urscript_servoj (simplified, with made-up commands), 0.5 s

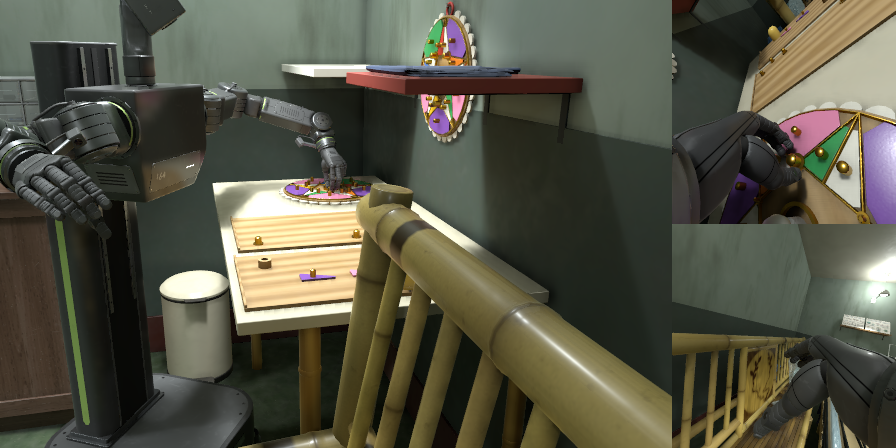R joints 114 125 -96 122 53 -38 61, 390 -576 259, 72 1 -69, 53 -65 54, 81, tips 13 -10 103, 18 89 104, 3 90 105, -11 90 102, -24 88 86. L joints 81 108 -99 84 134 -64 -84, 302 580 41, 0 0 -100, -72 69 0, 24, tips 13 -19 105, 21 -56 106, 5 -56 105, -8 -34 52, -18 -34 47. Torso joints 575. Base. Camera 815 -1084 437, -27 92 -29, 96 29 1
right: servoj([1.9932, 2.1839, -1.6756, 2.1231, 0.9177, -0.6551, 1.0609])
right: rq_move(0)
right: set_thumb([0.013, -0.010, 0.103])
right: set_index([0.018, 0.089, 0.104])
right: set_middle([0.003, 0.090, 0.105])
right: set_ring([-0.011, 0.090, 0.102])
right: set_little([-0.024, 0.088, 0.086])
left: servoj([1.4160, 1.8928, -1.7298, 1.4672, 2.3333, -1.1133, -1.4686])
left: rq_move(179)
left: set_thumb([0.013, -0.019, 0.105])
left: set_index([0.021, -0.056, 0.106])
left: set_middle([0.005, -0.056, 0.105])
left: set_ring([-0.008, -0.034, 0.052])
left: set_little([-0.018, -0.034, 0.047])
set_torso([0.575])
set_base([0.000, 0.000, 0.0000])

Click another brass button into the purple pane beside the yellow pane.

left: servoj([1.3724, 1.8262, -1.5756, 1.6874, 2.1837, -0.9946, -1.0985])
left: rq_move(146)
left: set_thumb([0.013, -0.015, 0.105])
left: set_index([0.020, -0.062, 0.106])
left: set_middle([0.005, -0.063, 0.105])
left: set_ring([-0.008, -0.034, 0.054])
left: set_little([-0.018, -0.033, 0.049])
set_base([0.000, 0.000, -0.0004])
